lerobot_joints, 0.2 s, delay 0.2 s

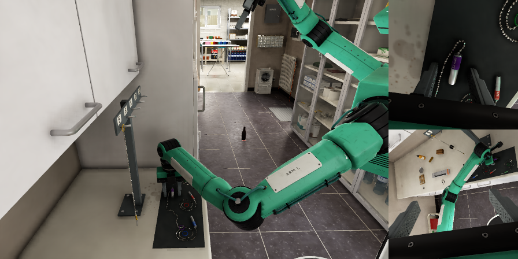R joints 120 -5 -62 55 -64 84 -143, 523 228 681, 0 68 -73, 63 -57 -53, 110. L joints 40 46 -32 75 -126 97 -29, 633 487 15, -2 0 -100, -62 -78 1, 48. Torso joints 755. Camera 20 988 671, 63 -65 -42, -72 -69 0
{"right_j1.pos": 119.9, "right_j2.pos": -5.3, "right_j3.pos": -61.9, "right_j4.pos": 55.3, "right_j5.pos": -64.3, "right_j6.pos": 84.0, "right_j7.pos": -142.9, "right_grip.pos": 100, "left_j1.pos": 39.7, "left_j2.pos": 45.7, "left_j3.pos": -31.6, "left_j4.pos": 74.7, "left_j5.pos": -126.2, "left_j6.pos": 96.8, "left_j7.pos": -28.9, "left_grip.pos": 43, "t1.pos": 754.7}

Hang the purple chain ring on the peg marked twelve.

{"right_j1.pos": 119.9, "right_j2.pos": -5.2, "right_j3.pos": -61.9, "right_j4.pos": 55.4, "right_j5.pos": -64.3, "right_j6.pos": 84.0, "right_j7.pos": -142.8, "right_grip.pos": 100, "left_j1.pos": 39.8, "left_j2.pos": 45.8, "left_j3.pos": -31.6, "left_j4.pos": 74.9, "left_j5.pos": -126.0, "left_j6.pos": 97.1, "left_j7.pos": -28.8, "left_grip.pos": 34, "t1.pos": 754.7}
